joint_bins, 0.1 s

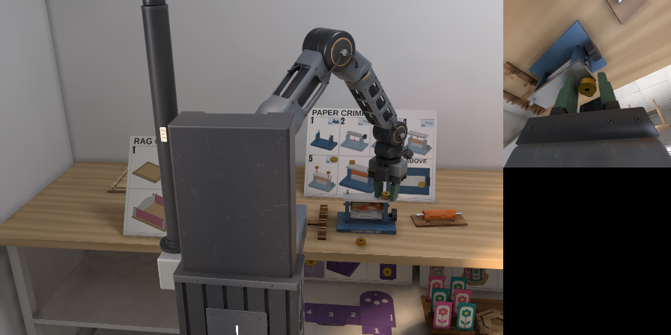R joints 45 37 108 0 36 160, 370 -314 113, 0 0 -100, -43 -90 0, 35. Torso joints 563. Base. Camera -1130 -235 799, 91 19 -37, 19 -98 -4

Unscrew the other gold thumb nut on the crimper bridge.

128 128 128 127 128 133 0 128 128 128 128
